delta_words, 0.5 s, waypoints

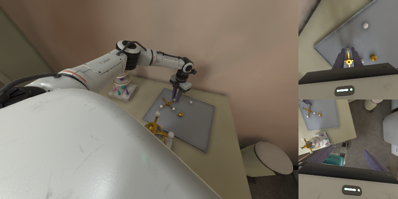R 308 89 -24, 0 100 0, 71 0 -70, 128. L 185 525 469, 0 100 0, 56 0 -83, 27. Base. Head 45 49. Camera 563, 0 75 66, 100 0 0

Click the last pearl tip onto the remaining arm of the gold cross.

R right 0 L right 74 up 22 near 11 tipaway 4 tipright 6 open 5 B500500500
